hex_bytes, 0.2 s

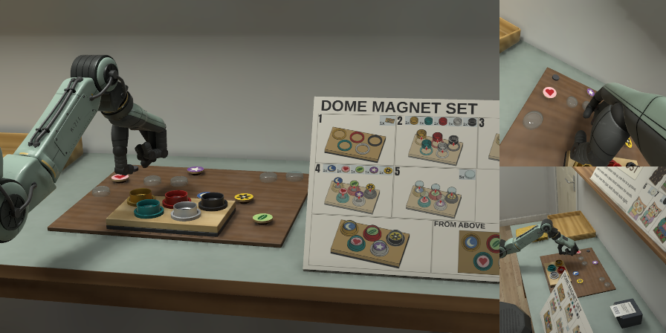R -246 554 1614, 0 100 0, 54 1 84, 16, tips 22 32 129, 23 82 131, 8 52 89, -13 49 80. Base. Camera 622, -1 32 95, 100 3 0

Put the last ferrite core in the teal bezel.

9A59AC8178027FB842DB7800800800800800800800800800800800800800800800
